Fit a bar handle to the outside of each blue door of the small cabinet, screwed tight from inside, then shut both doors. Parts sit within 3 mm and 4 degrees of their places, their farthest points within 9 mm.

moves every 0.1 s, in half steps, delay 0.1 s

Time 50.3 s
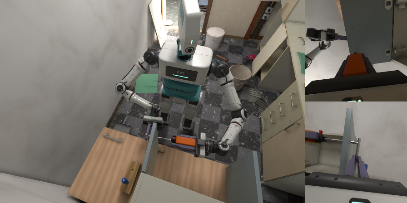C556 R477730338482474405402502518011e427728440 L512714331402499521479500402042e624730374

L470502522
hold
hold
hold
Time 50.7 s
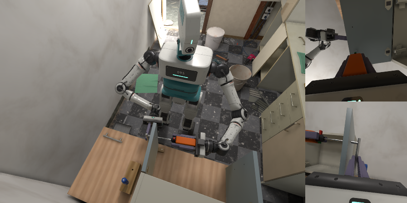C556 R477730338482474405402502518011e427728440 L512714331402499521479500402042e624730374

hold
R544500499502484504500
R547500498 L470502522500508497500
L469502524
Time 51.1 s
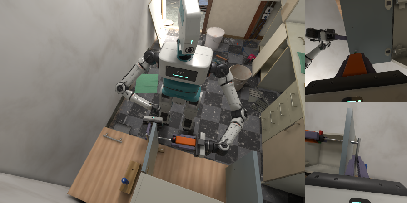C556 R477730338482474405402502518011e427728440 L512714331402499521479500402042e624730374

R548500497502482504500 L468502526
hold
hold
hold
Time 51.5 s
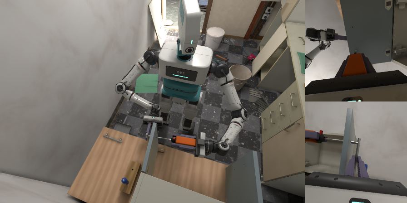C556 R477730338482474405402501518011e427728440 L512714331402500521479500402042e624729374

hold
L466502524
R547502498
hold
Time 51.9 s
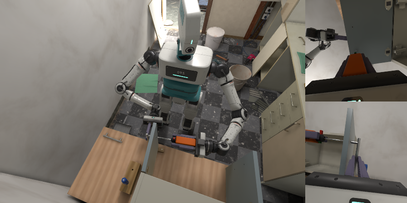C556 R477730338482474405402501518011e427728440 L511714331402500521479500402042e624729374

hold
hold
hold
hold
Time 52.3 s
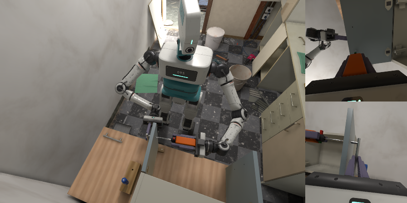C556 R477730338482474405402501518011e427728440 L511714331402500521479500402042e624729374

R530500498500488503500 L477502517500506500500
R514500498500494503500 L488500509500504500500
R504500498500498503500 L498500503498502499500
R497498498500500503500 L504498501
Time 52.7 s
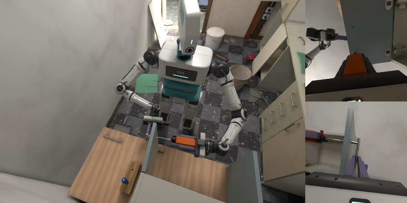C556 R477729338483474405402500518011e427728440 L512714331402499521479500402042e624729374

R496500499 L506498499
hold
R498500499
hold
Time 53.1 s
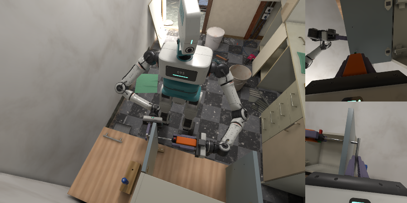C556 R477729338483473405402499517011e426728440 L512714331402500522478500402042e624729374

L503500500
L518500496
L535500491502498497500
L533506483508496483500
L521512479514498468500
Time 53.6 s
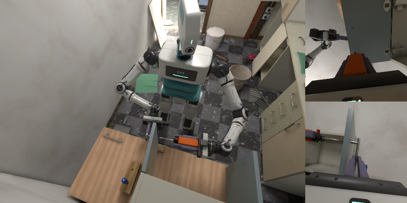C556 R477729338483473405402499517011e426728440 L517714329402502521479502402042e628727374

L503520477516498457500
L487526480513500450500
L480532487510504447500
L478538496506506446500
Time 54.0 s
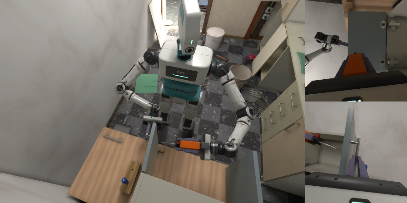C556 R477729338483473405402499518011e426728440 L517719325408531523483519403042e623713366

L478542506497506448500
L477546513492508448500
L479552521486508449500
L478558529482510451500
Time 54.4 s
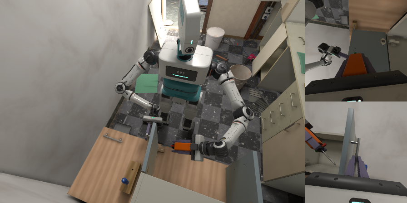C556 R477729338483473405402499518011e426728440 L512729327429565526486523404042e611702360

L479564534478512453500
L478568536476514456500
L478566531475518461500e437492497
Re499496494 L479562527476522466500e437496500
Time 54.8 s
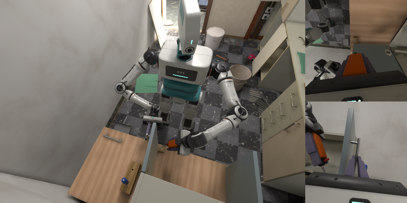C556 R477729338483473405402499518011e426728440 L508742333455587519484513402042e602697358

L481552521478520473500
L485538513483518479500
L490526510488514486500
L494518505493508492500
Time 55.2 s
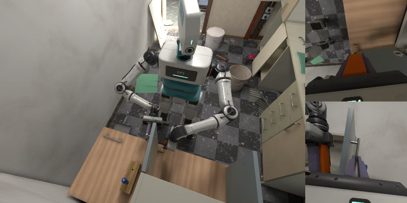C556 R477729338483473405402499518011e426728440 L503755338479597508470502405042e587696359

L496510502496504495500
L498504503
L499500502498502499500
hold
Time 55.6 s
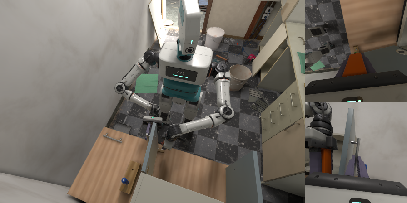C556 R477729338483473405402500517011e426728440 L502757339482598506467500406042e585696359

hold
L497502500
L497508500
L494516501502500501500
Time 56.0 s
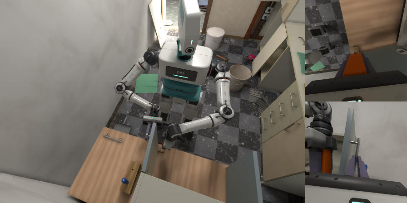C556 R477729338483473405402500518011e426728440 L502758339483598506466500406042e585697359

L494520501
L497518500
L497514500
L500514500
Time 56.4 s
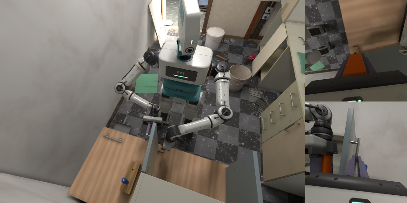C556 R477729338483473405402500517011e426728440 L501762339482598507466500406042e584699360

L502514501
L503512500
L503510500
hold
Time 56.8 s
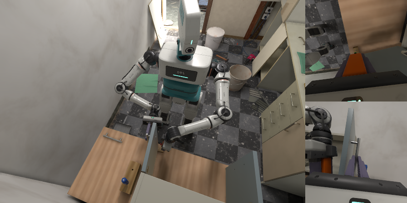C556 R477729338483473405402499518011e426728440 L501764339481598507466500406042e584700360

hold
hold
L501504498
L501492498
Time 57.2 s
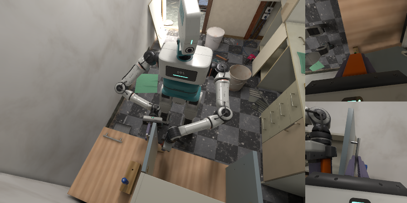C556 R477729338483473405402500518011e426728440 L501765339481598507466500406042e585700360

L503478500
L500464500
L501460498
L504468498
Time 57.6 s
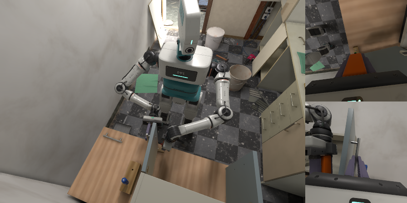C556 R477729338483473405402500518011e426728440 L502760339482598507466500406042e585697359

L507474498
hold
hold
L500498500
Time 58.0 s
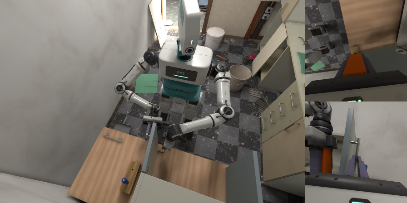C556 R477729338483473405402500518011e426728440 L503756338482598507466500406042e585696359

hold
hold
hold
hold
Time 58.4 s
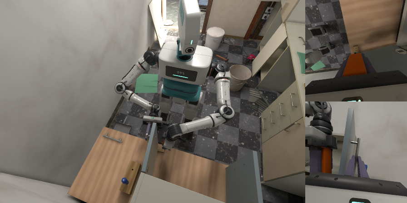C556 R477729338483473405402500518011e426728440 L502756338482598507466500406042e585696359

hold
L508496499505496506500
L520494497509492515500
R500500500 L536492495513488523500
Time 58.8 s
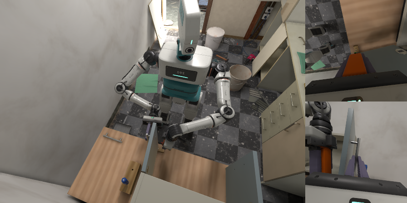C556 R477729338483473405402500517011e426728440 L504756338478597508468501405042e590697359

L546488493517486531500
L553486490520484540500
L557484485519482545500
L552484485519482547500
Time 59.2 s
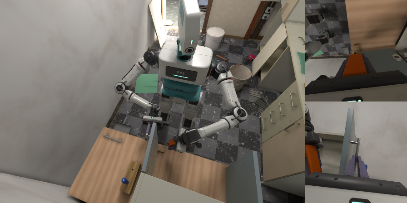C556 R477729338483473405402500517011e426728440 L512754337457589515477506403042e608703360

L540486488519482547500
L530488490519482547500
L522488491522484547500
L515488494525484547500
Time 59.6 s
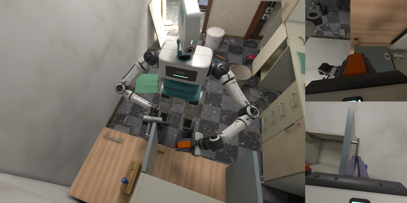C556 R477729338483474405402500517011e426728440 L522750334423561518488515402042e633716371

L511490496525482547500
L508488499529480545500
L507486500531480544500
L506486499531484539500
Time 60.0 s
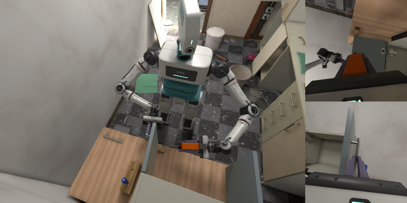C556 R477729338483474405402500518011e426728440 L525748333404526515494532405042e639728381

L504488501527486531500
L502490501521490521500
L500492503513494515500
L500494500507498508500
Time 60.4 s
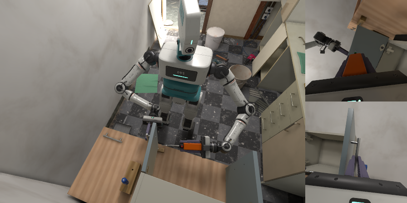C556 R477729338483473405402500518011e426728440 L526746333400504508495547412042e639734386

L500498500503498502500
hold
hold
hold
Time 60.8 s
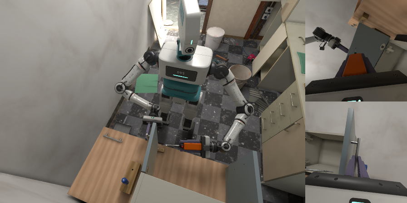C556 R477729338483473405402500518011e426728440 L526746333400499506494550413042e639735388

L490500497500506500500
L480500493500512500500
L473498486501516498500
L470500487501516498500
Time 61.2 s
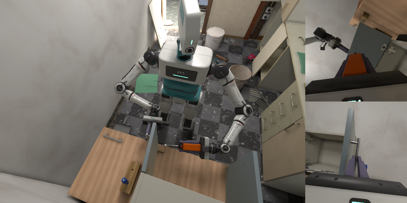C556 R477729338483474405402500518011e426728440 L524746332401499511490550414042e635736385

L474500488501514498500
L480500493501510498500
L487498497
L489500501
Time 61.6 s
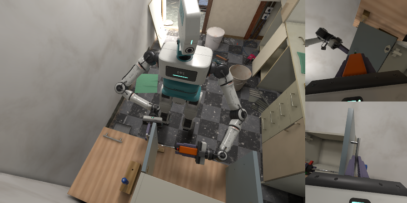C556 R477729338483473405402500518011e426728440 L518746329402499522481551416042e624734378

L490498503
L488498503
L488500503
L485498503
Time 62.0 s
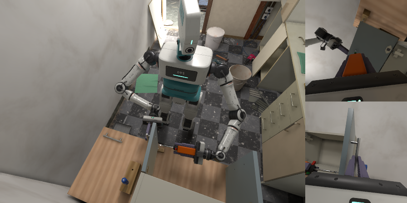C556 R477729338483473405402500518011e426728440 L516746330402499522481551416042e623735377

L485498503
L485498503
hold
R500500503503500500500 L497500500
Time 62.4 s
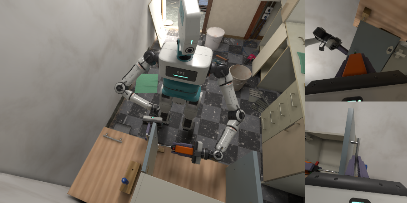C556 R477729338483473405402500518011e426728440 L512746331402499522481551416042e621735377

R502498501
R500496500500500500500
R500496497497500500500
hold
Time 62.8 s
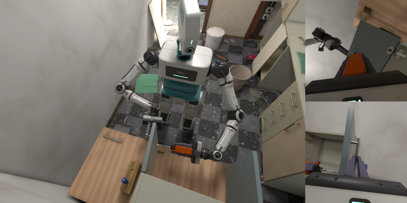C556 R477729338483475405402500517011e426727440 L512746331402499522481551416042e621735377

R500498497497502500500
R500500497497502500500
R500502497
R498502499500500500500
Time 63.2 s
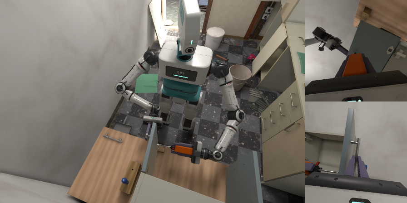C556 R477729338483473405402500518011e426728439 L512746331402500522481551416042e621735377

R500504500
R500502503503500500500
hold
R500500503503500500500 L499498502
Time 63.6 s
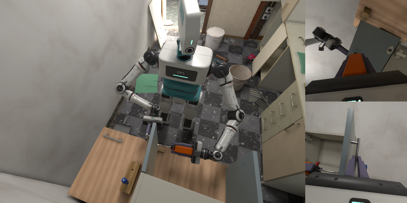C556 R477729338483474405402500518011e426728440 L512746330402499522481551416042e621735377

R500500500
R504500498499498502500 L498498503
R511500499499496502500 L492498507500502500500
R520502500500494500500 L486498512499504502500
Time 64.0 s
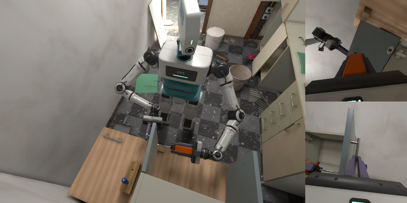C556 R477729338483474405402499518011e426728440 L512746331402499521481551416042e621735377

R527500501501490498500 L478498519499506502500
R537502501502488497500 L472496524
R544502501501486496500 L468496528500508500500
R551504499501482496500 L467496530
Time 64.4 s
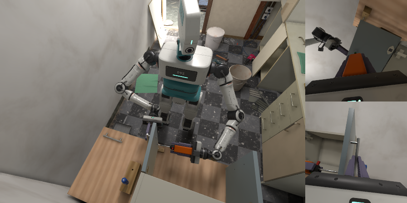C556 R476729338483474405402498518011e426728440 L511746331402499521481550416042e621736377

R551504499 L466496532
hold
L464496530
R551504499 L464496530499512502500
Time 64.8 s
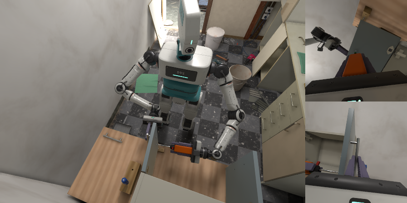C556 R477729338483474405402498519012e426728440 L511746331402499520482551416042e622736377

hold
hold
hold
hold
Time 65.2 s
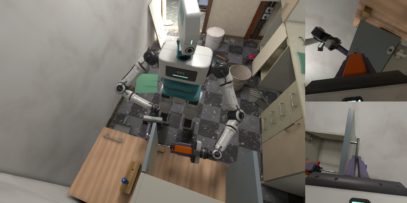C556 R477729338483473405402498519012e426728440 L511746331402499521482550416042e621736377

hold
L464494528
L464494528499510502500
L464494528499508502500
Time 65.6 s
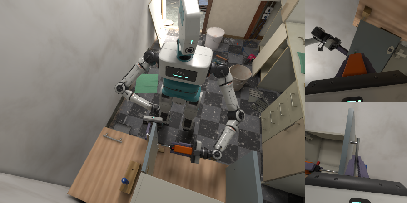C556 R477729338483473405402498519012e426728440 L511746331402499521481551416042e621736377

hold
L462494526
hold
hold
